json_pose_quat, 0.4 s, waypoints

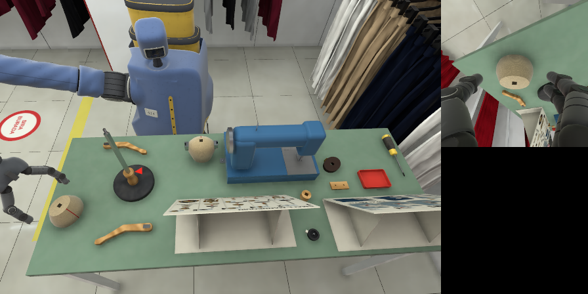R 681 -257 110, 12 40 -91, -95 32 1, 128, tips 0 -76 177, 15 74 178, -15 74 178. Base. Camera 969 331 904, -57 -2 -82, -8 100 3
{"arm": {"position": [0.681, -0.257, 0.110], "rotation": [0.171, -0.571, 0.793, 0.130], "gripper": 0.128, "thumb": [0.000, -0.076, 0.177], "index": [0.015, 0.074, 0.178], "middle": [-0.015, 0.074, 0.178]}, "base": [0.000, 0.000, 0.000]}

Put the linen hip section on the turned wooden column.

{"arm": {"position": [0.692, -0.222, 0.033], "rotation": [0.172, -0.573, 0.791, 0.130], "gripper": 0.129, "thumb": [0.000, -0.077, 0.177], "index": [0.015, 0.075, 0.178], "middle": [-0.015, 0.075, 0.178]}}
